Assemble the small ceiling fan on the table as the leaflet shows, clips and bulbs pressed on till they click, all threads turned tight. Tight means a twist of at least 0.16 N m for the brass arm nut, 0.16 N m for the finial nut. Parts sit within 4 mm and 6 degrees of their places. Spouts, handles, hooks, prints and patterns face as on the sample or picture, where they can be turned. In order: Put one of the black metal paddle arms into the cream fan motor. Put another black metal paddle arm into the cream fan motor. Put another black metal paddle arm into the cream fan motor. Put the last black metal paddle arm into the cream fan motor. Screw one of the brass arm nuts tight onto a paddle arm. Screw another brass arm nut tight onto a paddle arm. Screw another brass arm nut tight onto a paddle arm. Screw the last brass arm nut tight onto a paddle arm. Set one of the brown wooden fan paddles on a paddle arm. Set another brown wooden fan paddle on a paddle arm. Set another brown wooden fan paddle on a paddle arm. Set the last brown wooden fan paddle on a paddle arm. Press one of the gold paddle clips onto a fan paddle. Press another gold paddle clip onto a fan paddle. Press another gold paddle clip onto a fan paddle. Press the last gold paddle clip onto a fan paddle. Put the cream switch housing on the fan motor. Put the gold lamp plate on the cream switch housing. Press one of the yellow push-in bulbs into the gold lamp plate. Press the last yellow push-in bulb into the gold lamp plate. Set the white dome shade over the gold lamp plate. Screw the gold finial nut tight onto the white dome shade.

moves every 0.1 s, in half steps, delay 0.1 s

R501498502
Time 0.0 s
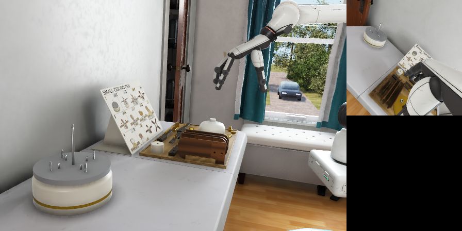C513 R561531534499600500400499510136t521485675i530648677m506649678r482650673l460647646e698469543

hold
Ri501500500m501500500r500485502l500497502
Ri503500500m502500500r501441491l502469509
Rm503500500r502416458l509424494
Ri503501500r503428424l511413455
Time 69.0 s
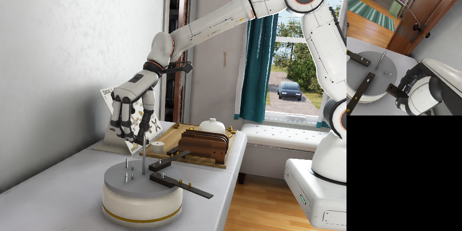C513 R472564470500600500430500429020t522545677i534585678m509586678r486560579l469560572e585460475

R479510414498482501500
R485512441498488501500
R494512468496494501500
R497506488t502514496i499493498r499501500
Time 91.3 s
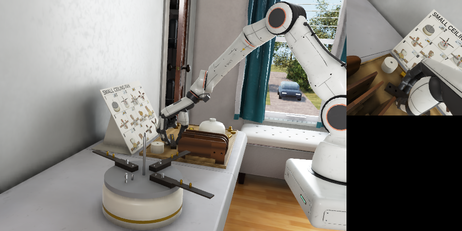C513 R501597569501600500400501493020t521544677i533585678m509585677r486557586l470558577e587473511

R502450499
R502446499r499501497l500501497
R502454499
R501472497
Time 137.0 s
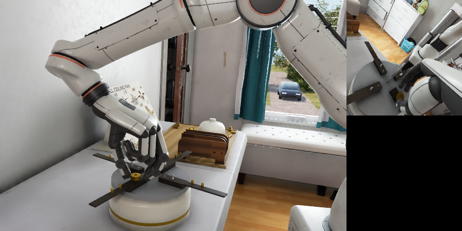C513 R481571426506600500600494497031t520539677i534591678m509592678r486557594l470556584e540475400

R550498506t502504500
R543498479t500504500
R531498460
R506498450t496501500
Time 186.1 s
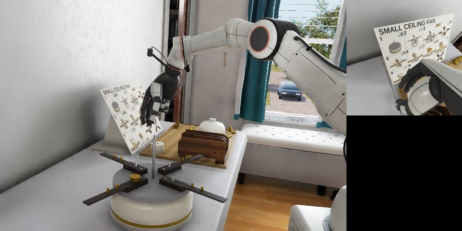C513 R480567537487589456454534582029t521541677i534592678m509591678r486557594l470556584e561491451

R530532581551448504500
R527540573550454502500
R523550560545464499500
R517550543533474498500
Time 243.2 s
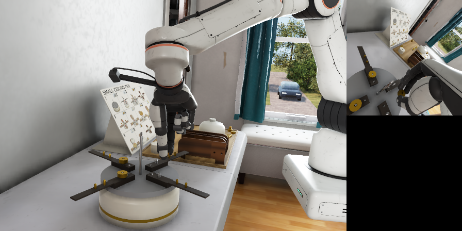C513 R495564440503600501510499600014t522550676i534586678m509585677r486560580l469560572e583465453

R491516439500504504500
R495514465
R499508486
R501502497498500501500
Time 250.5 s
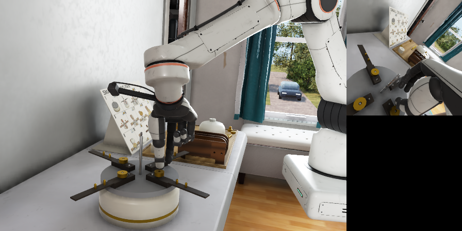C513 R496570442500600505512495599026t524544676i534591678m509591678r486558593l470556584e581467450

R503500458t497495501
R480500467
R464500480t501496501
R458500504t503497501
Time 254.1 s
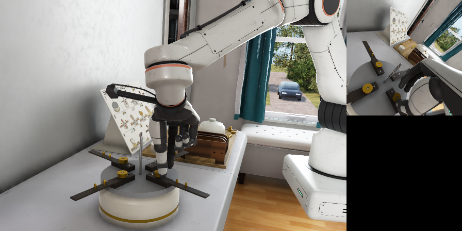C513 R495570433500600505512495599029t519541677i534591678m509591678r486558594l470556584e578470446

R481500538
R499500546t502503500
R522500541t500503500
R541500527t499504500
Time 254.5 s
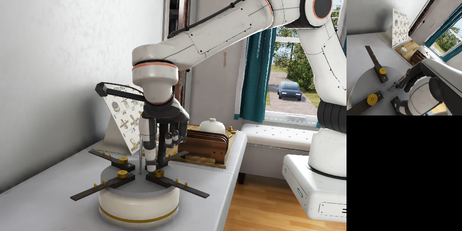C513 R490570439500600505512495599032t524538677i534591678m509591678r486558594l470556584e576470448

R546500503t495503500
R541498479t495500500
R522498463
R503500458t497495500
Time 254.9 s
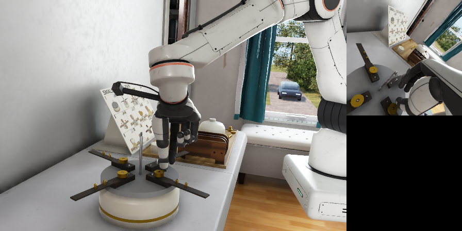C513 R498570440499600505512495599024t522546676i534591678m509591678r486558594l470556584e582466450

R480500467t500497500
R466500479
R460500503t502498501
R463500525t502499500
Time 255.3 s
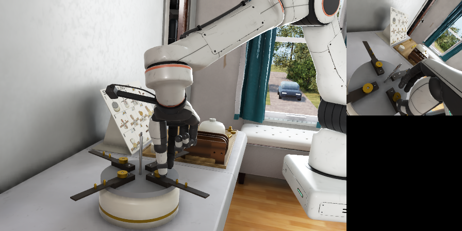C513 R495570433500600505512495599029t519541676i534591678m509591678r486558594l470556584e578470446

R479500540t503501500
R499500548t502504500
R524498540t501505499
R540498525t499505499
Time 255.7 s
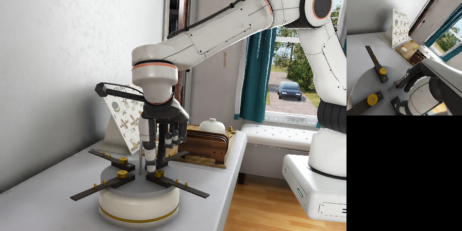C513 R490570439500600505512495599032t523538677i534591678m509591678r486558594l470556584e576471448

R548500501t496503499
R542498481t497500500
R521498466t498498501
R502500461t498496501
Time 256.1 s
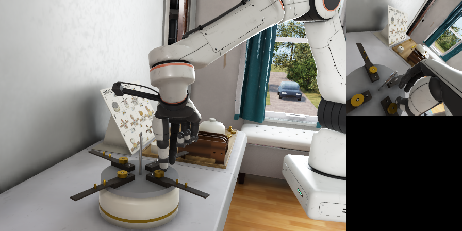C513 R498570440500600505512495599025t523545676i534591678m509591678r486558594l470556584e582466450

R480500467t500495501
R466500479
R460500501
R462500524t503499500
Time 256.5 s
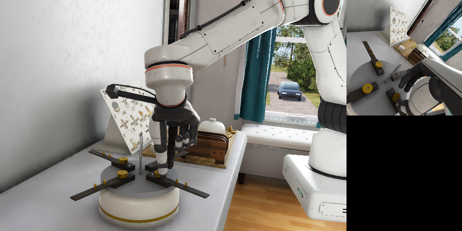C513 R495570433500600505512495599029t519541677i534591678m509591678r486558594l470556584e578470446

R479500540
R499500548
R524498540t500504500
R540498525
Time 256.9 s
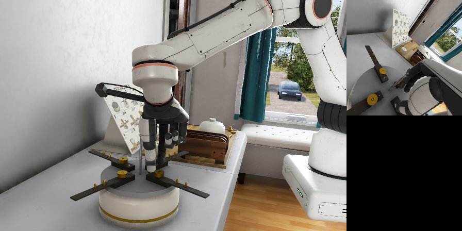C513 R490570439500600505512495599032t524538677i534591678m509591678r486558594l470556584e576471448

R546500503t495503500
R542500481t495500500
R523500465
R503500458t497495500
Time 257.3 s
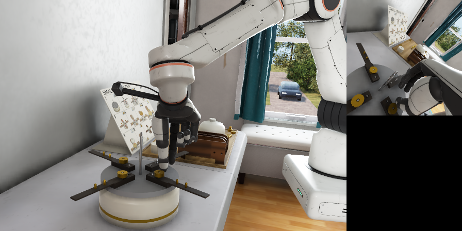C513 R498570440499600505512495599024t523546676i534591678m509592678r486558594l470556584e582466450

R480498467
R465500482t501496500
R460500503t502497501
R464500523
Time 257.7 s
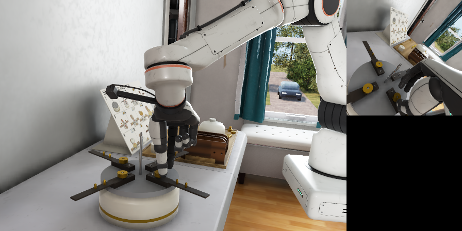C513 R495570433500600505512495599029t519541676i534591678m509591678r486558594l470556584e578470446

R481500540t504501500
R501500547
R524498540t501504499
R540498525t499504500
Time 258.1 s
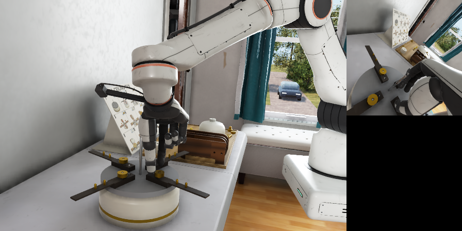C513 R490570439500600505512495599032t524538677i534591678m509591678r486558594l470556584e576471448

R546500501t495503500
R542500481t495501500
R523498465
R505500457t497495501
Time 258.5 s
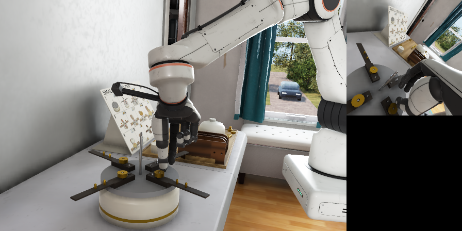C513 R497570441499600505512495599023t523547676i534591678m509592678r486558594l470556584e582466450

R482506460t499496501
R468512468t501495501
R474508484t502497501
Rt502499500
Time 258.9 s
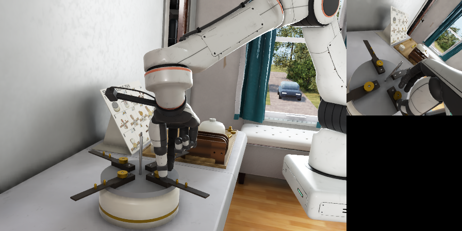C513 R495571432500600505512495599029t519541677i534591678m509591678r486558594l470556584e578471445

Rt501500500
Rt501501500
hold
R503492507
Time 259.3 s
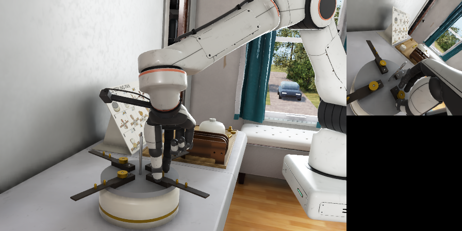C513 R493572431500600505512495599029t521541677i534591678m509592678r486558594l470556584e577472444

R501486513
R487488520
R475496529
R483500539t500502499
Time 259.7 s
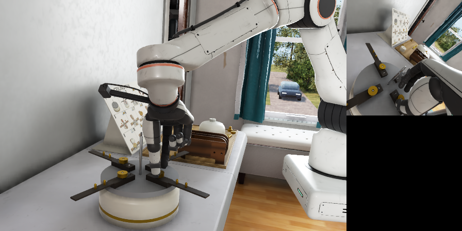C513 R491570434500600505512495599030t521540677i534591678m509592678r486558594l470556584e577471446

R501500545
R524500538t499503499
R542500524t498502499
R545498499
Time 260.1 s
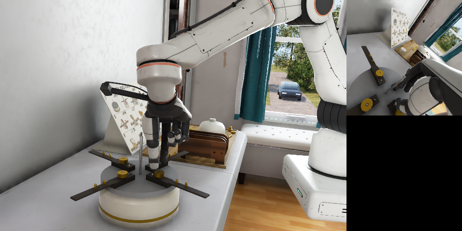C513 R492570442500600505512496599028t523542676i534591678m509592678r486558594l470556584e577469449

R539498480t499499500
R523498465
R503500458t500497501
R480500467t500497501
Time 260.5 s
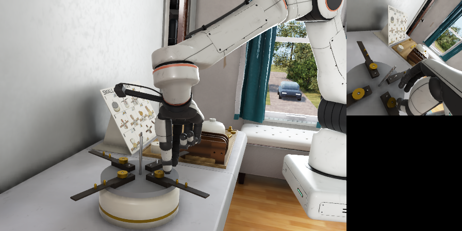C513 R499570437499600505512495599028t521543676i534591678m509592678r486558594l470556584e582466449

R466500479t501498501
R460500501
R462500524
R479500540t502501500
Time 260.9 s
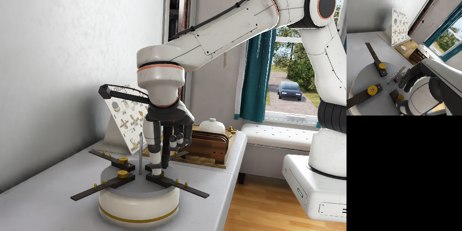C513 R491570434500600505512495599031t520539677i534591678m509591678r486558594l470556584e577471445

R499500548t502503500
R524498538t501503500
R542498524t498503499
R546498501t496502499
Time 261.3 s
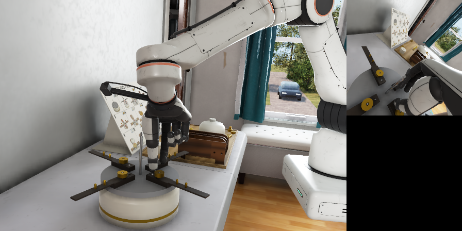C513 R492570442500600505512495599029t526542677i534591678m509592678r486558594l470556584e577469449

R539498480t496501499
R521500466t497499500
R503500458t498496501
R480506461t500497501
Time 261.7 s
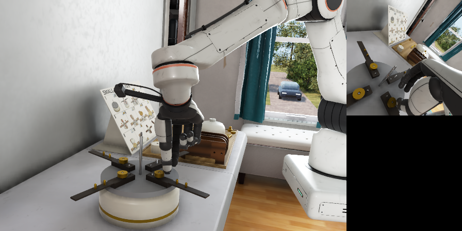C513 R498570437500600505512495599026t520544676i534591678m509592678r486558594l470556584e582466449

R468510468t502497501
R477508485
hold
R499496503
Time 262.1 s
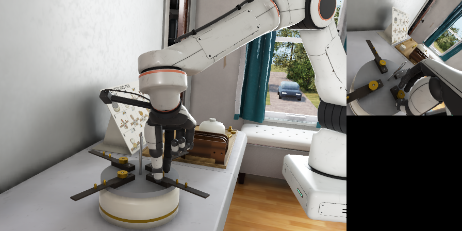C513 R494572431500600506512494599029t521541677i534591678m509592678r486558594l470556584e577472444

R501496502
Rt500504500i500497500m500497500
R501500502t500506500i500495500m500495500
R500502500502498499500t500506500i500495500m500495500
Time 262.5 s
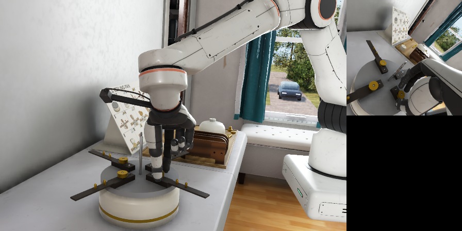C513 R493572431500600505512495599026t521543677i534590678m509590678r486558594l470556584e577472444

R500502500t500501500i500495500m500495500
R500502500504500499500t501504498i499498499m500499499
Rt502516495i498494498m499494497r500500497l500500498
Rt503530489i497488495m499489494r500500496l500500496
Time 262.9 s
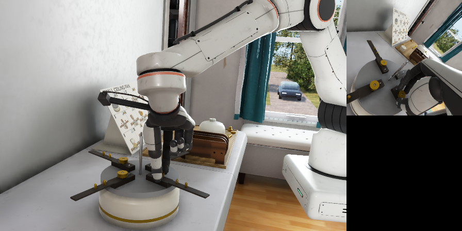C513 R493572431501600507512493599019t521545676i534585678m509586678r486558594l470556584e576473443

Rt504537486i497483494m499484493r500500496l501500496
R503498503500502500500r500500496l501501496
R503496503500512500500r500500496l501501496
R501498504500526500500r500501496
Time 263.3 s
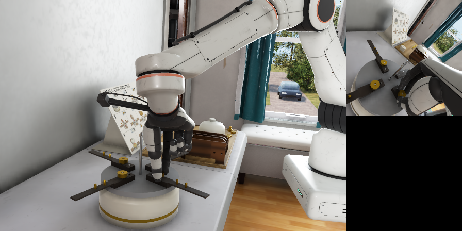C513 R493572431501600507513493599014t521549676i533584677m509584677r486557588l470556579e575473443

R501498504498544501500r500501496l500501497
R501498504498556501500r500501496l500501497
R500498504499562498500
R500498504499564498500t504533487m499486493r499501496l500501497
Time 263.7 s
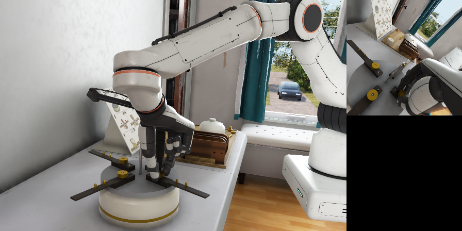C513 R493572431503600506545493589014t521549676i533584677m509584677r486558583l470558575e569479442

R501498504499560498500
R501498504497556499500t505532487i498486494r499502498l500501498
R503496503497542499500t506531488i498486495r500502499l500501499
R504496500498528501500t508531488i498487495r500502499
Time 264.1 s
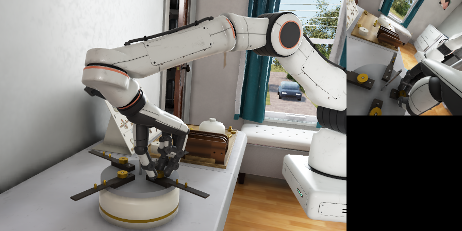C513 R493573431506600503578493562014t517549676i534582677m509586677r486559580l469559573e560488444

R504496500500514500500t509532487m499483492
R503496501m500484493
hold
hold
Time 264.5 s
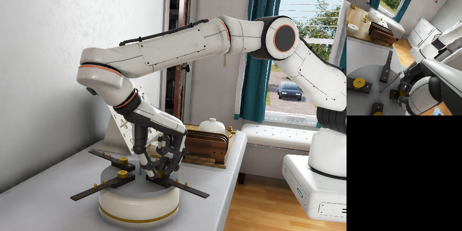C513 R493573431506600503583493555012t519550675i535583677m509584677r486561580l469560572e558490446

Rt505523492i497489496m499489495
Rt501508498i499496499m499496499
Rt499499500i500501500m499500500
Rt499499500m500501500
Rt499499500i500502500m501502500
Rt499499500i500502500m501502500
Rt500498499i500503499m500503499
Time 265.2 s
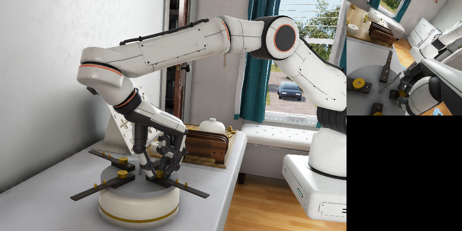C513 R493572431506600503583493555017t519547676i535585677m508586677r486561580l469560572e558490446

Rt500498499i500502500
Ri500501500m500502499
Rt501498501i500501501m500500501r500498503l500499502
Rt502498501i499501501m501500501r500499505l501497507
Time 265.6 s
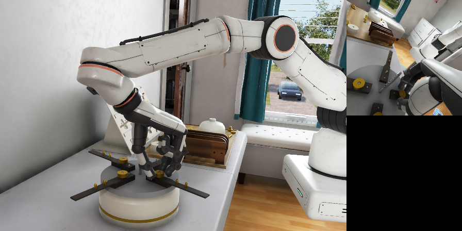C513 R493572431506600503583493555022t519545675i535588677m508589676r486561580l469560572e558490446

Ri499502501m500500501r500498505l501498505
Rm500501500r500498509l501498508
Rl501499506
R501498502500498500500r500499506l501499506
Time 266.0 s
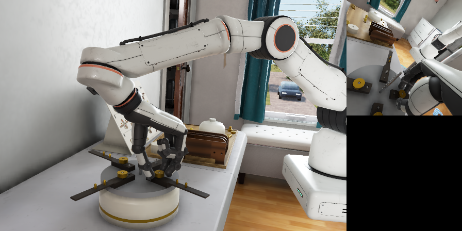C513 R493572431506600503583493555025t521543676i534589678m509590677r486557588l469556580e558490446

R503498501500486500500t501499501r500500503
R503498501500468500500r500500502
R504496500501442502500
R505496502501420502500r500500501
